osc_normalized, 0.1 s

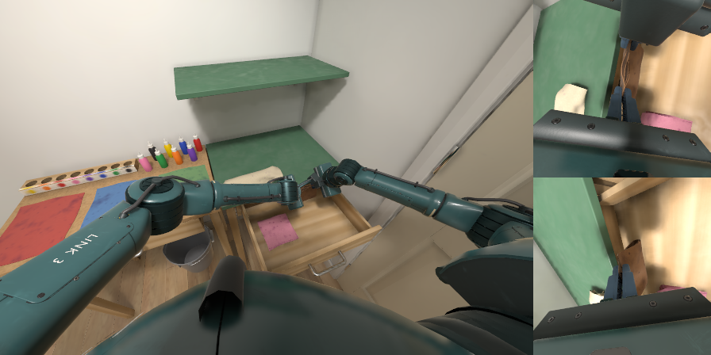R 548 -287 824, 55 10 -83, -82 -15 -56, 4. L 527 -199 822, 56 -37 -74, -82 -15 -55, 4. Base. Head -10 45. Camera 109 -14 1348, 70 -12 -71, -17 -98 0

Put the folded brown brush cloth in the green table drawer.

[-0.002, 0.000, -0.035, -0.012, 0.008, -0.002, 0.93, 0.001, -0.001, -0.038, 0.004, 0.006, 0.000, 1.00, 0.000, 0.000, 0.000, 0.000, 0.000]
